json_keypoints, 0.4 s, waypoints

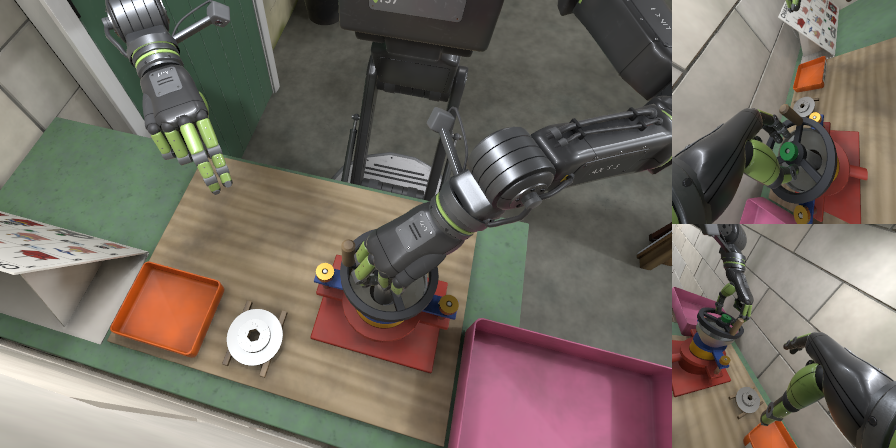R 496 -208 304, 38 33 -86, 66 56 51, 96, tips 15 -12 123, 23 106 124, 6 106 125, -10 40 66, -21 39 60. L 552 61 238, 0 0 -100, -60 80 0, 42, tips 15 -18 124, 24 -75 126, 6 -76 125, -10 -40 66, -21 -39 59. Base. Camera 778 65 787, -43 -15 -89, -27 96 -3
{"right": {"points": [450.1, -247.3, 407.4, 457.7, -239.8, 274.5, 534.2, -175.3, 333.2], "thumb": [15.1, -12.3, 123.0], "index": [23.2, 105.6, 124.3], "middle": [6.1, 106.3, 125.3], "ring": [-10.1, 39.8, 66.3], "little": [-21.0, 38.9, 59.8]}, "left": {"points": [551.7, 61.5, 357.7, 533.3, 86.4, 237.6, 570.9, 36.5, 237.7], "thumb": [15.0, -18.1, 124.2], "index": [24.2, -75.4, 125.5], "middle": [5.9, -75.7, 125.4], "ring": [-9.9, -39.9, 65.8], "little": [-21.0, -39.4, 59.1]}, "base": [0.0, 0.0, 0.000]}

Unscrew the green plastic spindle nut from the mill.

{"right": {"points": [450.5, -247.2, 407.2, 458.0, -239.8, 274.4, 534.6, -175.3, 332.9], "thumb": [14.9, -12.0, 123.1], "index": [23.1, 105.7, 124.2], "middle": [6.0, 106.3, 125.3], "ring": [-10.1, 39.6, 65.9], "little": [-20.6, 38.9, 59.6]}, "left": {"points": [551.9, 61.6, 357.5, 536.7, 82.1, 237.4, 567.7, 41.1, 237.5], "thumb": [15.0, -23.1, 124.2], "index": [24.2, -68.2, 125.6], "middle": [5.9, -69.7, 125.4], "ring": [-9.9, -39.8, 65.7], "little": [-21.5, -39.5, 58.4]}, "base": [0.1, -0.1, 0.000]}
